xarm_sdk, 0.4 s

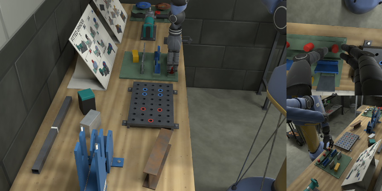R 431 -554 57, 0 0 -100, 33 94 0, 37, tips 0 -31 177, 15 29 178, -15 29 178. Camera 957 667 868, -24 -76 -61, -96 28 3
arm.set_servo_cartesian([431.5, -553.7, 56.7, -179.8, -0.1, 160.4])
arm.set_gripper_position(208)
arm.move_thumb(0.0, -30.7, 176.8)
arm.move_index(15.2, 29.2, 178.0)
arm.move_middle(-15.2, 29.0, 178.1)

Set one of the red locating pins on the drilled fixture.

arm.set_servo_cartesian([431.5, -553.9, 41.6, -179.8, 0.1, 160.5])
arm.set_gripper_position(129)
arm.move_thumb(0.0, -22.9, 176.8)
arm.move_index(15.2, 21.5, 178.0)
arm.move_middle(-15.2, 21.3, 178.1)
